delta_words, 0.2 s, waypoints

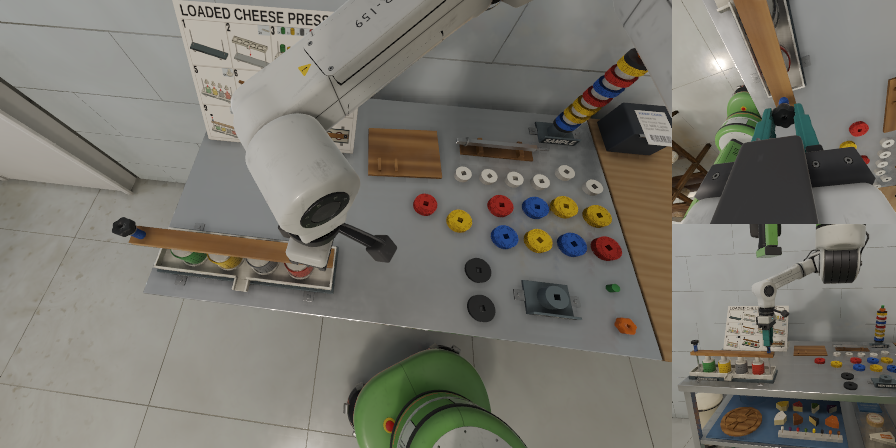R -26 405 112, 0 100 0, 24 0 97, 30. Base. Head -24 69. Camera 583, 0 93 36, 100 0 0

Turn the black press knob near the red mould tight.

R up 1 cw 15 close 8 B500500500
